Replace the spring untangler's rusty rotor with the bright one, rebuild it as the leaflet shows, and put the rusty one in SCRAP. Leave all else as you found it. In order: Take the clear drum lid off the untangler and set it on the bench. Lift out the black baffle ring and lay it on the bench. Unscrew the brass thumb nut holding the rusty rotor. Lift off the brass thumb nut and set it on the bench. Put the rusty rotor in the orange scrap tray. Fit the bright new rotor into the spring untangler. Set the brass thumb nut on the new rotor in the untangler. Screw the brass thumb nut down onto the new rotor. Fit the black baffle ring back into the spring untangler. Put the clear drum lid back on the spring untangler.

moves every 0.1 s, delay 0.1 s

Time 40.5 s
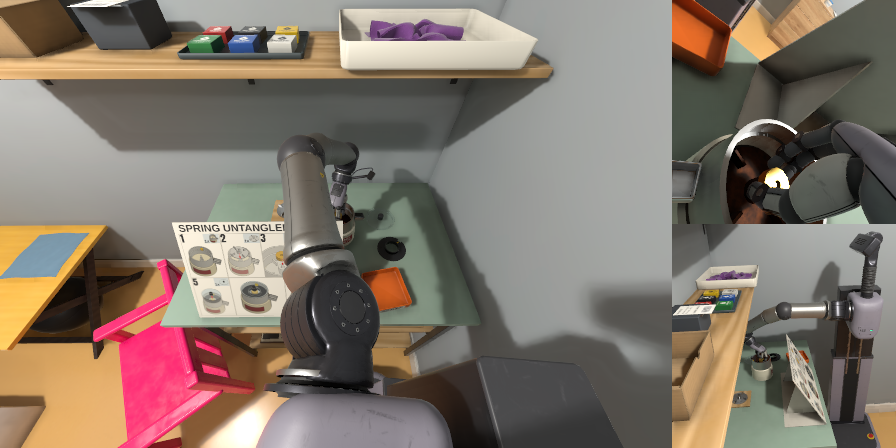C552 R503649373500600500467500406019t521524604i520555605m504556605r492534550e484568337 E414552

R498499500501480500500t497501499m500495498
Rt490501500i500501501m502499500r500500505
R499499500t491506499i500499500m502498500
Rt495512497i500496499m501497499r500500501
Rt499512497i500496499r500500498
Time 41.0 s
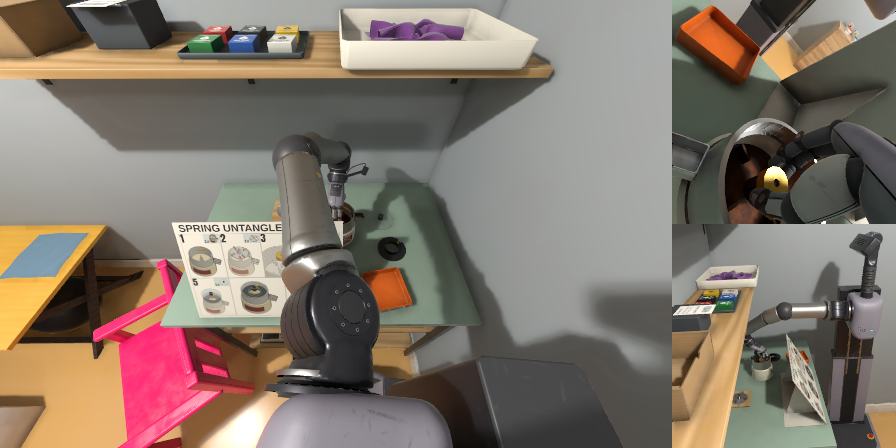C552 R503648373500600500484500401020t517523604i519556605m505556605r492534554e483567337 E414552

R499500499500499500500t500513497i500495499m500494498
R499499499500493500500t500514496m500493498r500500498
R499499499500487500500t500511497i499496499m500495498
R499499499500487500500t499503499i500499499m500498499r500501500
R499498498500496500500t499499500i500501500m500501500r500500501
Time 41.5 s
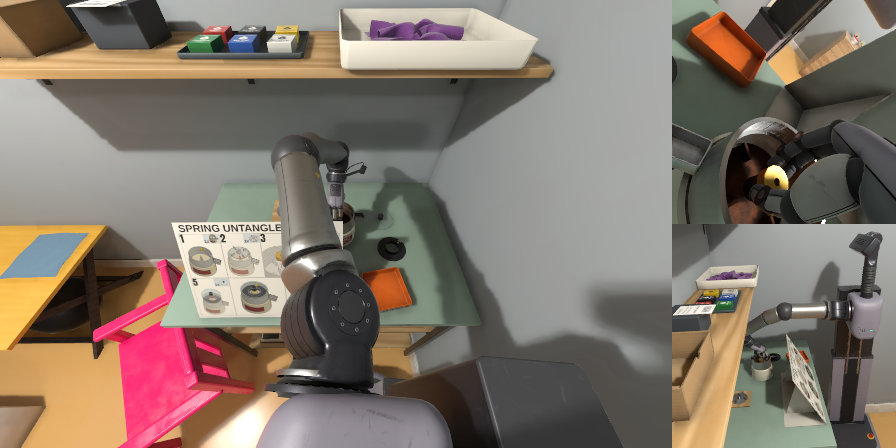C552 R503649373500600500494500400019t519524604i520556605m504556605r492534551e481568336 E414552

R499498498500520500500t498497500i500502500m500503500
R499498499500545500500t498496500i500503500m500504500
R500499499500563500500t498496500i500504500m500504500
R500499499500570500500i500502500
R500499499500573500500t498498500i500502500r500500502
